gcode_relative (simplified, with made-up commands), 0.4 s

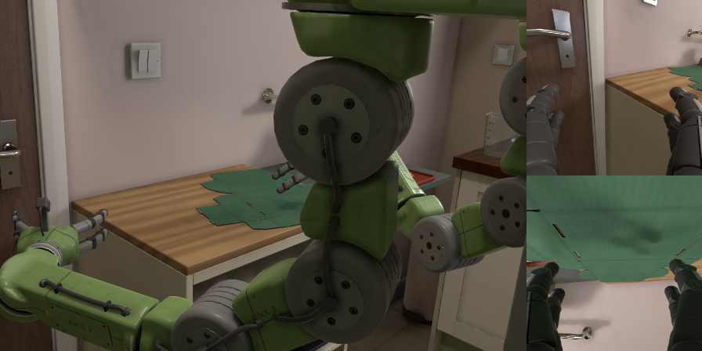R 673 -266 940, 73 -7 -68, 10 100 0, 126, tips 18 -74 147, 18 74 147, -18 74 147, -18 -74 147. L 674 312 934, 90 -44 -3, -44 -90 0, 126, tips 18 74 147, 18 -74 147, -18 -74 147, -18 74 147. Base. Camera -285 562 1327, 77 -57 -29, -58 -81 5

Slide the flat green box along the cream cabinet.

T1 G91 G1 X-0.4 Y0.3 Z-24.5
T2 G91 G1 X0.1 Y0.0 Z-25.0
